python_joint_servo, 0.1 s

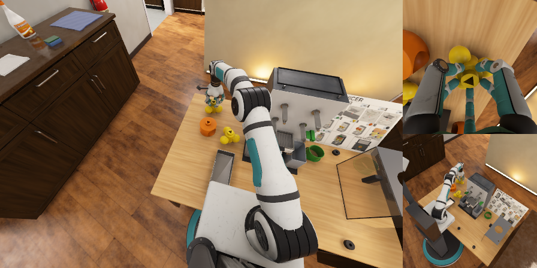R joints -26 64 50 0 65 65, 706 322 83, 0 0 -100, 78 -62 0, 46, tips 0 -30 147, 30 -10 147, 18 25 147, -19 25 146, -30 -10 146. Torso joints 604. Base. Head 16 58. Camera 9 208 815, 51 14 -85, 28 -96 0
arm.servo_j([-0.461, 1.120, 0.881, 0.001, 1.134, 1.129])
arm.gripper.move(0.046)
arm.move_thumb(0.000, -0.030, 0.147)
arm.move_index(0.030, -0.010, 0.147)
arm.move_middle(0.018, 0.025, 0.147)
arm.move_ring(-0.019, 0.025, 0.146)
arm.move_little(-0.030, -0.010, 0.146)
torso.move(0.604)
base.move(0.000, 0.000, 0.000)
head.move(0.280, 1.013)

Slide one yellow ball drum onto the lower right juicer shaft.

arm.servo_j([-0.461, 1.121, 0.879, 0.001, 1.135, 1.129])
arm.gripper.move(0.025)
arm.move_thumb(0.000, -0.010, 0.137)
arm.move_index(0.002, -0.001, 0.133)
arm.move_middle(0.001, 0.001, 0.132)
arm.move_ring(-0.001, 0.002, 0.133)
arm.move_little(-0.003, -0.001, 0.133)
